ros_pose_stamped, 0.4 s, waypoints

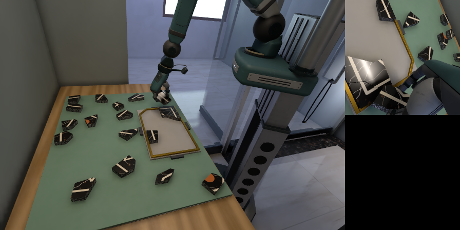R 446 104 85, -16 -42 -89, 60 67 -43, 25, tips 15 19 124, 15 73 125, 6 44 63. Base. Camera 261 866 515, 13 -82 -56, -97 -23 11
pose: {position: {x: 0.4461, y: 0.1043, z: 0.0853}, orientation: {x: -0.331, y: -0.915, z: 0.231, w: 0.003}}
gripper: {position: 0.0247}
thumb: {thumb_x: 0.0153, thumb_y: 0.0189, thumb_z: 0.1243}
index: {index_x: 0.0154, index_y: 0.0729, index_z: 0.1252}
middle: {middle_x: 0.0063, middle_y: 0.0443, middle_z: 0.0631}
base: {forward: 0.0000, left: 0.0000, turn_left: 0.000}

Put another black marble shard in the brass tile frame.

pose: {position: {x: 0.4478, y: 0.1410, z: 0.0874}, orientation: {x: -0.066, y: -0.952, z: 0.300, w: -0.011}}
gripper: {position: 0.0093}
thumb: {thumb_x: 0.0162, thumb_y: 0.0292, thumb_z: 0.1221}
index: {index_x: 0.0164, index_y: 0.0628, index_z: 0.1233}
middle: {middle_x: 0.0063, middle_y: 0.0438, middle_z: 0.0637}
